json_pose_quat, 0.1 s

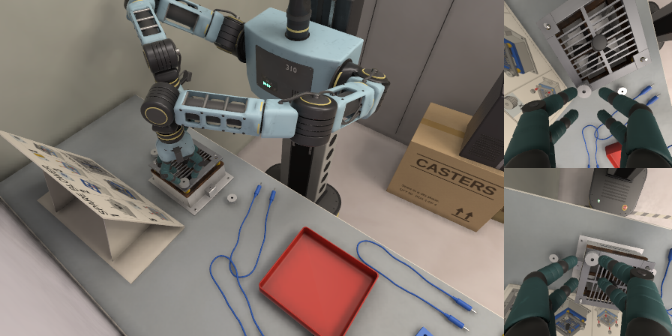R 399 -157 150, 0 -1 -100, -23 97 -1, 27, tips 19 -22 131, 19 22 131, -19 22 131, -19 -22 131. L 511 -22 150, -1 0 -100, -88 48 1, 28, tips 19 22 131, 19 -22 131, -19 -22 131, -19 22 131. Base. Camera 789 454 806, -47 -41 -78, -63 78 -3
{"right": {"position": [0.399, -0.157, 0.150], "rotation": [0.001, -0.115, 0.993, -0.003], "gripper": 0.027, "thumb": [0.019, -0.022, 0.131], "index": [0.019, 0.022, 0.131], "middle": [-0.019, 0.022, 0.131], "ring": [-0.019, -0.022, 0.131]}, "left": {"position": [0.511, -0.022, 0.150], "rotation": [0.002, 0.511, -0.859, -0.003], "gripper": 0.028, "thumb": [0.019, 0.022, 0.131], "index": [0.019, -0.022, 0.131], "middle": [-0.019, -0.022, 0.131], "ring": [-0.019, 0.022, 0.131]}, "base": [0.000, 0.000, 0.000]}

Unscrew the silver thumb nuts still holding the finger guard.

{"right": {"position": [0.394, -0.150, 0.150], "rotation": [0.000, 0.010, 1.000, -0.002], "gripper": 0.028, "middle": [-0.019, 0.023, 0.131]}, "left": {"position": [0.516, -0.028, 0.149], "rotation": [0.001, 0.434, -0.901, 0.000], "gripper": 0.029, "thumb": [0.019, 0.023, 0.131], "index": [0.019, -0.023, 0.131]}}
